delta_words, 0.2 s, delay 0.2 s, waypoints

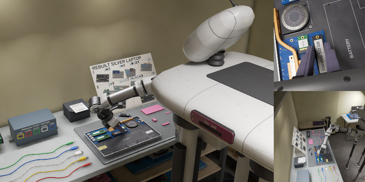R -83 922 1425, 50 81 30, 52 0 -85, 20. Base. Camera 962, 0 44 90, 100 0 0

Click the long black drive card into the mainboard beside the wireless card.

R right 3 down 17 away 2 tipnear 1 close 20 B500501500
